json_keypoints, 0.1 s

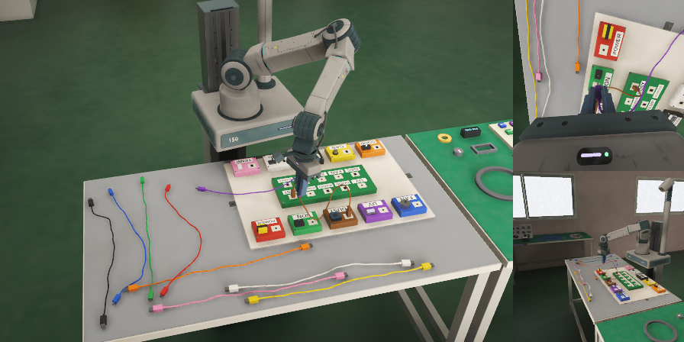R 540 15 172, 1 -4 -100, -99 -15 0, 11. Base. Camera 1670 -578 1241, -73 29 -62, 37 93 0
{"arm": {"points": [538.4, 19.9, 292.4, 554.9, 17.0, 172.5, 524.4, 12.4, 172.4]}, "base": [0.0, 0.0, 0.000]}

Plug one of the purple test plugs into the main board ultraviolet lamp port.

{"arm": {"points": [521.5, 61.2, 290.8, 530.6, 73.6, 171.3, 510.6, 71.7, 171.3]}}
